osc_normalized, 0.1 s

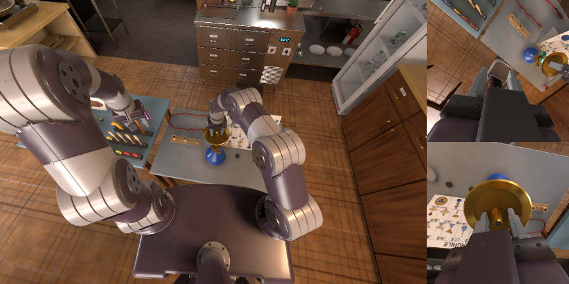R 501 5 346, 0 0 -100, -19 98 0, 44. L 376 315 581, 14 4 -99, 37 -93 1, 46. Base. Camera 9 4 1115, 49 2 -87, 4 -100 0

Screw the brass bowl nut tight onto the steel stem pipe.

[0.000, 0.000, 0.000, 0.000, -0.006, 0.001, 0.91, 0.000, 0.000, 0.000, 0.000, 0.000, 0.000, 0.02, 0.000, 0.000, 0.000]
